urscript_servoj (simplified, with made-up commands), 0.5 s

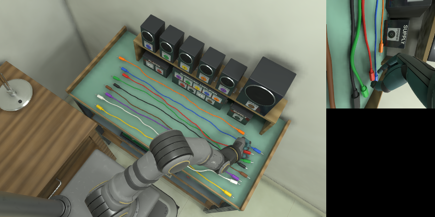R joints 22 44 -14 112 -19 -35 -36, 506 -290 22, 23 -66 -71, 96 29 5, 14, tips 12 21 104, 13 58 105, 5 37 62. Torso joints 588. Base. Camera 111 -148 1062, 32 21 -92, 56 -83 0
servoj([0.3760, 0.7732, -0.2410, 1.9477, -0.3307, -0.6072, -0.6239])
rq_move(211)
set_thumb([0.012, 0.021, 0.104])
set_index([0.013, 0.058, 0.105])
set_middle([0.005, 0.037, 0.062])
set_torso([0.588])
set_base([0.000, 0.000, 0.0000])

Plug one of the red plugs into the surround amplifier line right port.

servoj([0.3901, 0.8120, -0.2330, 1.9319, -0.3553, -0.6363, -0.6216])
set_thumb([0.013, 0.021, 0.104])
set_base([0.000, 0.000, -0.0003])
